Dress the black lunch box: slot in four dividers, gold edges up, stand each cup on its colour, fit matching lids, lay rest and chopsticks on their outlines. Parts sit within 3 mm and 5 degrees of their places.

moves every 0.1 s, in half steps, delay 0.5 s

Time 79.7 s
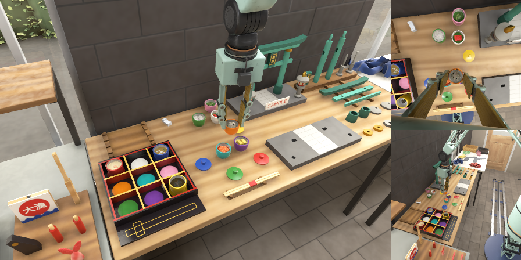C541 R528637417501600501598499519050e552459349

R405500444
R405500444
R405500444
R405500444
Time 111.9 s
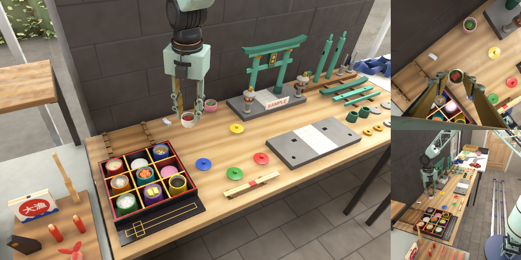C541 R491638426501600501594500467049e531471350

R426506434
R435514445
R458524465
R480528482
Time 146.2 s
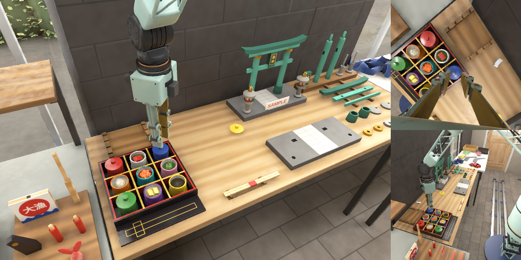C541 R475641404499600500533501594037e518468339

R598502549
R598502549
R596502549
R596502549
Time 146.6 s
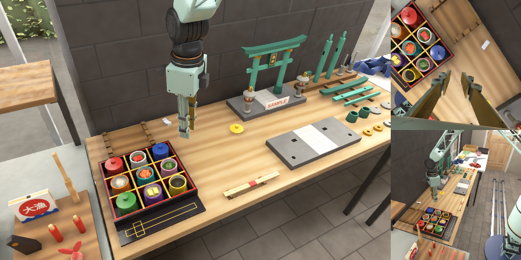C541 R496641415499600499533501594037e531467347

R594508550
R583520543
R566532535
R539538520502500498500
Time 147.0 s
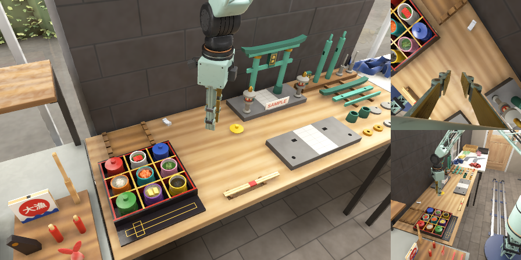C541 R517642426499600499533501594037e544468353

R515534508
R502520502
hold
hold
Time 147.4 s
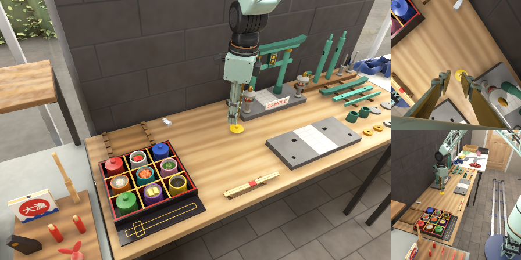C541 R536644436499600499533501594037e557471360

R498500500
hold
hold
hold
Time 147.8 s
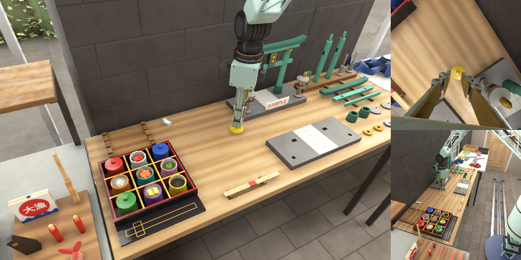C541 R540650438500600499533501595037e560476364

R501516506
R500530514
R499536512
R500528502
R500514500
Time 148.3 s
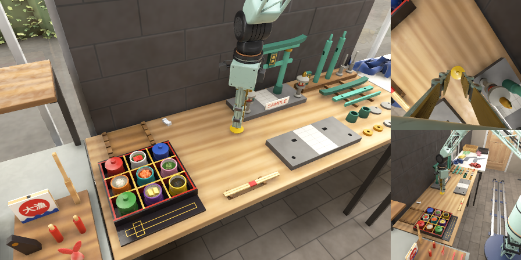C541 R540650438500600500533500594037e559476364

R500504500
hold
R500500500500500502471
hold
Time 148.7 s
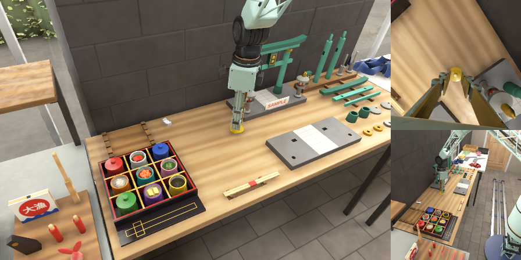C541 R540655440501600499533501594037e559480367

R500500500500500500500
hold
hold
hold
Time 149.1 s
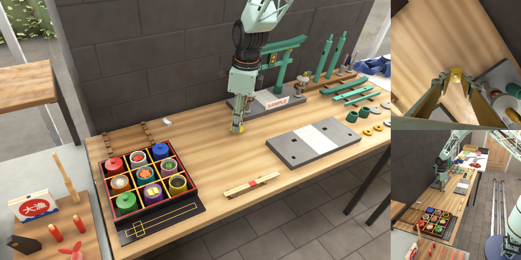C541 R540657440500600500533500594037e559481367

hold
hold
R500480500
R500456498
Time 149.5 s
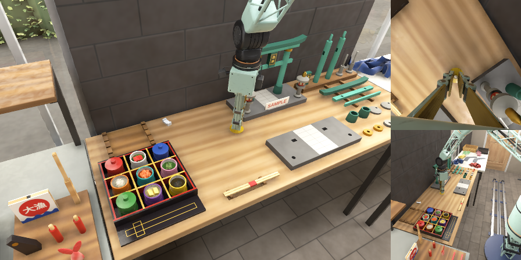C541 R540657440500600500533500595014e559481367

R500428496
R493416491
R474426467
R455450441
R443480424
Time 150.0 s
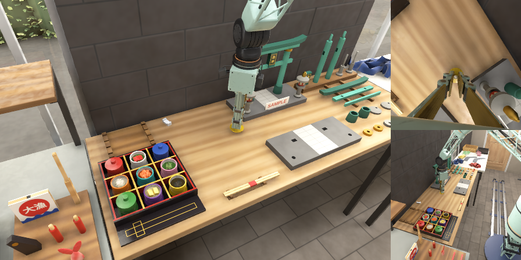C541 R540654440500600500533500594013e559480367

R438492417
R436500417
R438500417
R438500417
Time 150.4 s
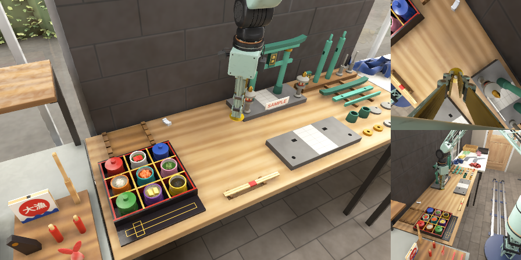C541 R536638435499600501533500594013e559468359

R436500415
R436500415
R438500417
R438500417
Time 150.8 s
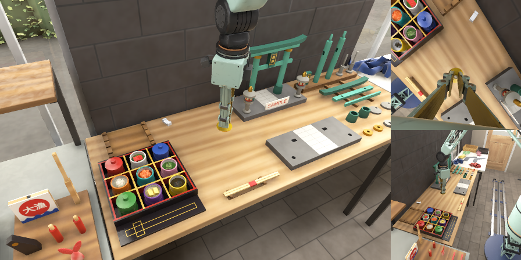C541 R523637417501600501533499594013e550460349

R438502419
R438500417
R438500419
R443506428
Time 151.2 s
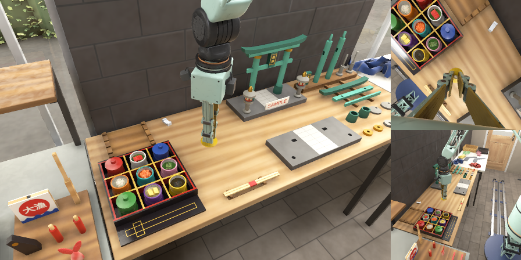C541 R509637398501600501533499594013e540455340

R455516439
R471522461
R486526482
R495518494
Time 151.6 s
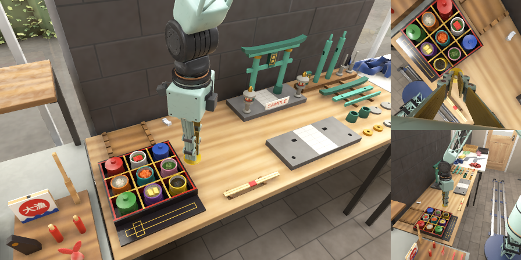C541 R496637380501600501533499594013e530451330

hold
hold
hold
hold
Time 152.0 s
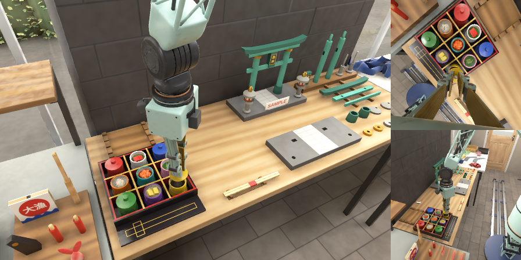C541 R487640369501600501533499595013e521451324

hold
R498514500
R498528500
R498530500
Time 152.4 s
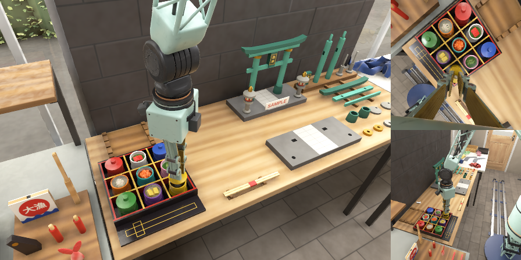C541 R487642369500600500533500594013e521453326

R500518498
R502508498
hold
hold
R500506500500500500516
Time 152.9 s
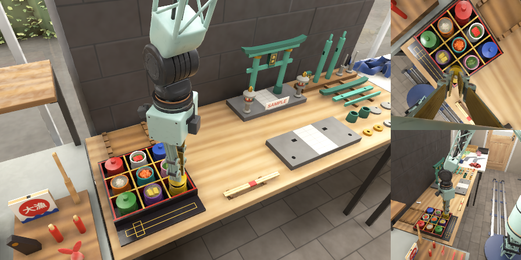C541 R487645369500600500533500594013e519455327

R500506500500500500500
hold
hold
hold
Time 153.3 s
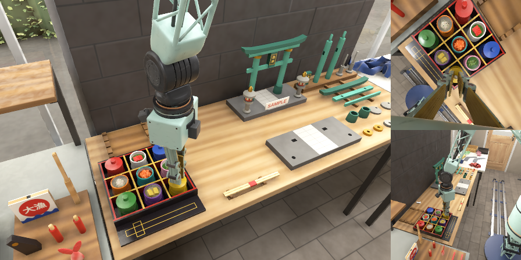C541 R487647369500600500533500595013e519456328

R500500500
hold
hold
R500480504
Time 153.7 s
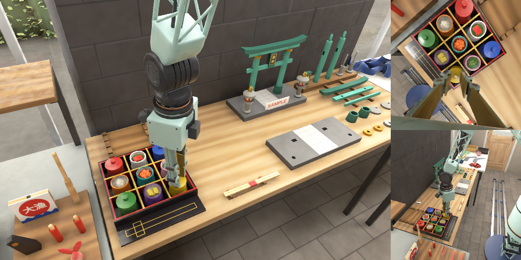C541 R487647369500600500533500594030e518457328

R498462514500502500509
R493464547502506502500
R488482584502510502500
R484496605502516504500
R482500609503520506500
R482502609505522507500
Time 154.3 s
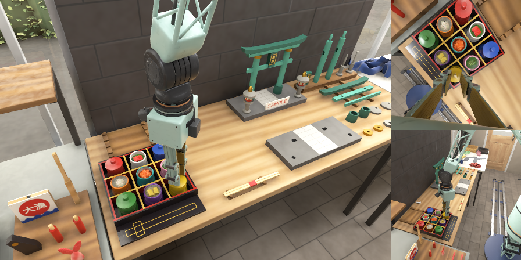C541 R487645369500600500533500594030e519456328

R483504611507522509500
R484502609509522509500
R485502610509522509500
R482504609509522507500
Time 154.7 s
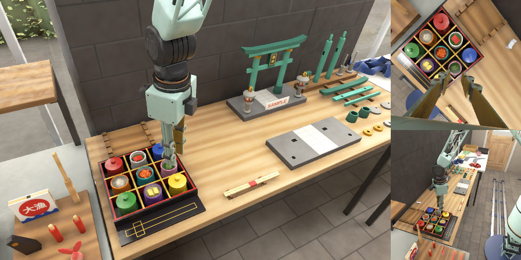C541 R484641387498600501542500591039e523457332

R483504611511522507500
R482506609511520509500
R482512607509520509500
R486530590509516507500
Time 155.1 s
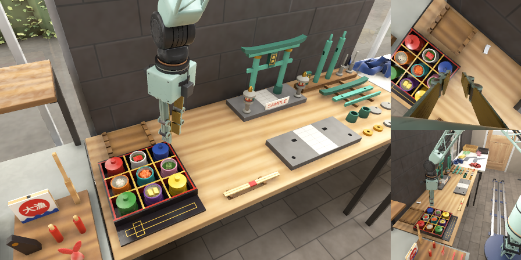C541 R480641411494600504556500583039e525465342

R490546568509508505500
R494546535506504503500
R497536512
R500522500
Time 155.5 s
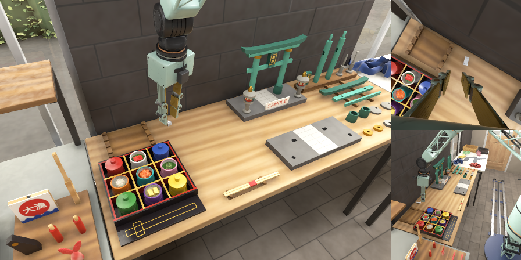C541 R476642434490599509569500573039e526476351

hold
hold
hold
hold
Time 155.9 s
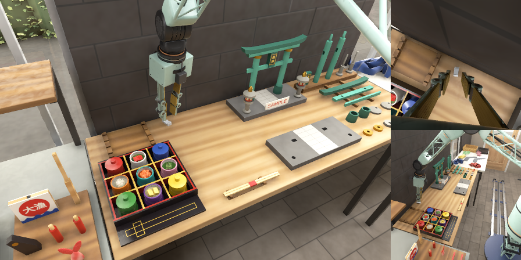C541 R474650447489599510573501568039e526489359

R498516502
R496530504
R494536505
R496528502
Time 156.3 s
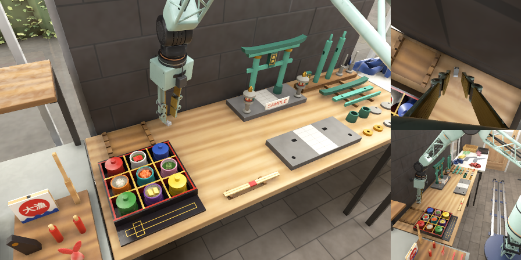C541 R474652446489599512573500568039e526489359

R498516502
hold
hold
R500500500502500502474
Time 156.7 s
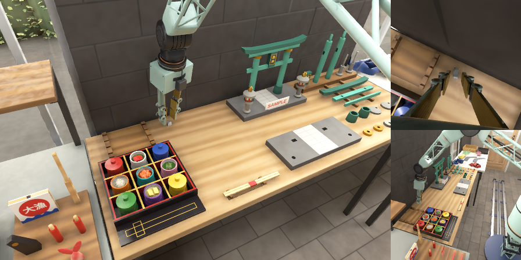C541 R474656447489599512573500568039e525492360

hold
R500500500500500500500
R500500500
hold
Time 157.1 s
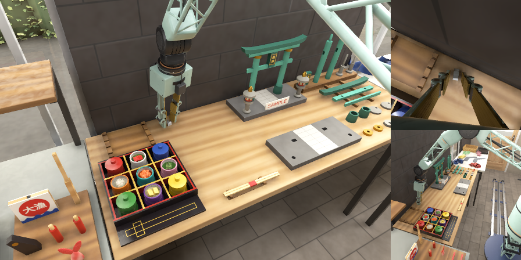C541 R473659447489599512573500568038e524495361

R500500500500500500492
hold
hold
R501488490
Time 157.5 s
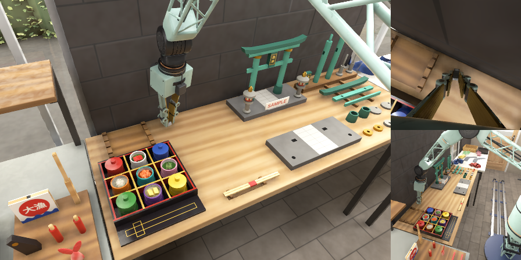C541 R473659447488598513573500568018e524495361

R500478480
R500480466
R501496456
R500502452
R500498452
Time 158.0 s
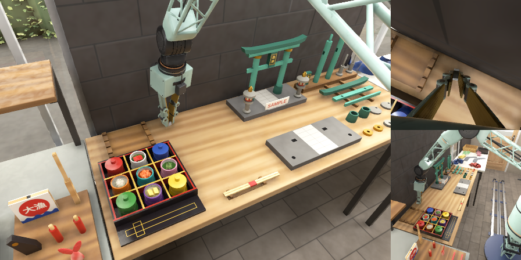C541 R473659447488598513573500568017e524495361

R501504454
R501510460
R501514474
R499516490
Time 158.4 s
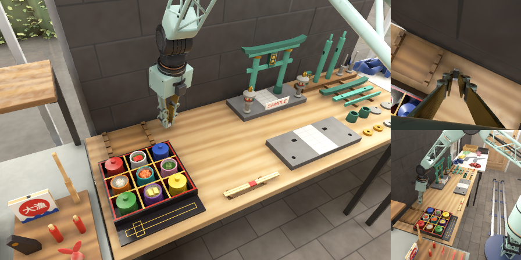C541 R474656439488598514573500568017e524487356

R500512498
hold
hold
hold
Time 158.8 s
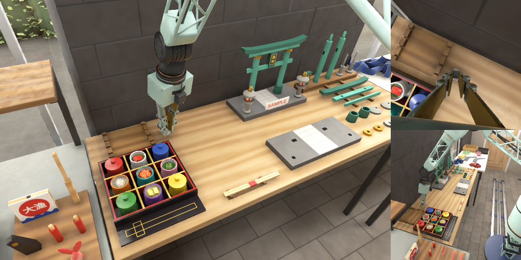C541 R474657431488598514573499568017e522483354

R498500500500500500513
hold
hold
hold
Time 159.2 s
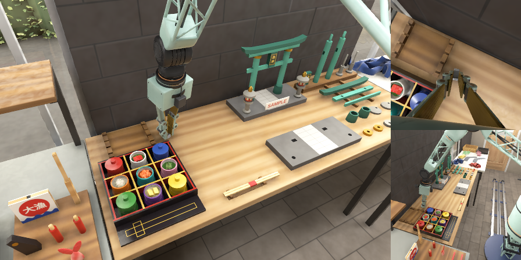C541 R474659429488598513573500568017e522485354

hold
hold
hold
hold
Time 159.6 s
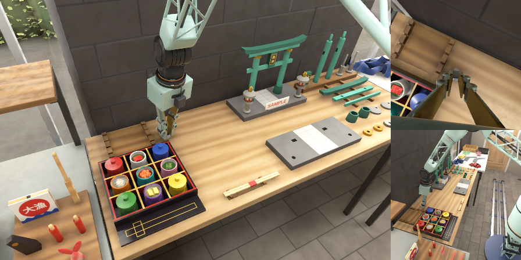C541 R474659429488598513573500568020e522485354

R500486500
R500472500
R498470502493500495500
R496478504486500487500
R493490507482500482500
R493492509482500482500
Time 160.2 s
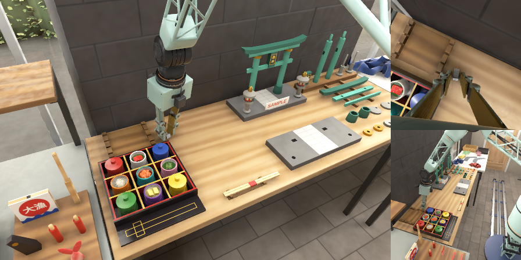C541 R474659429488598513573500568030e522485354

R495498509489500489500
hold
hold
hold
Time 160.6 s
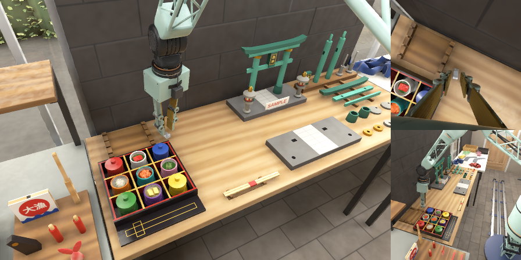C541 R473653430493600507573500568030e522483353

hold
R500500500
hold
hold
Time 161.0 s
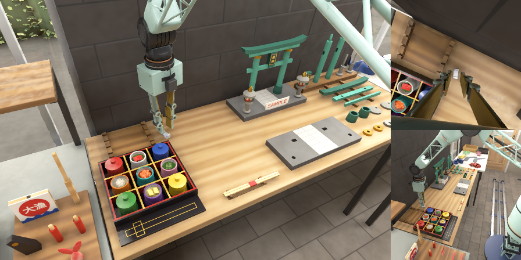C541 R472652431500600500573500568030e518490355

hold
R500516500
R500532500
R500538500
R500528500
R500514500
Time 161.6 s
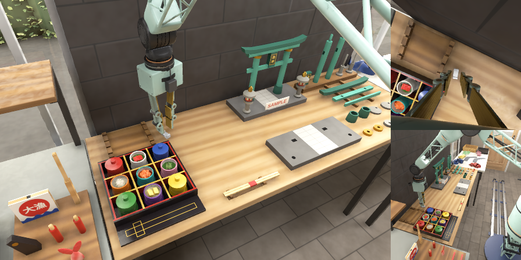C541 R472653431500600500573500568030e518490355

hold
hold
hold
hold
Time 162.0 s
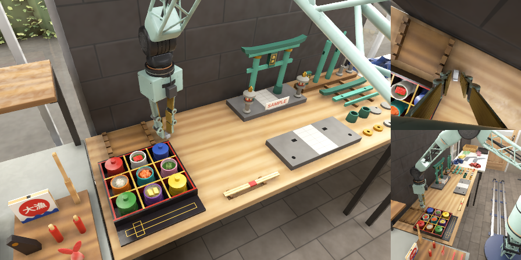C541 R472659431500600500573500568030e518494357

R500500500500500500482
hold
hold
hold
hold
